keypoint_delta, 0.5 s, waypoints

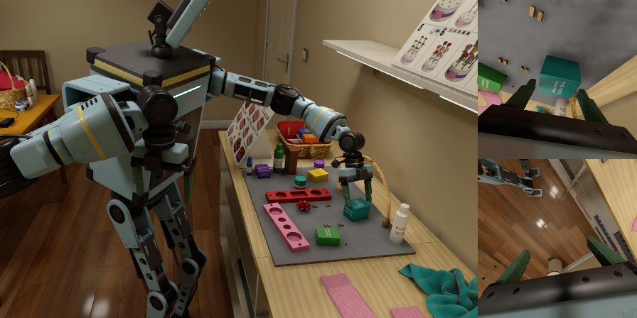R -158 436 699, 0 100 0, 96 0 -28, 110. L 444 677 1071, 16 91 -39, 92 1 38, 81. Base. Camera 1576, 1 44 90, 100 -3 0

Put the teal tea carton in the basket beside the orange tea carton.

R500500500 L500517500501500499501500499 B500500500
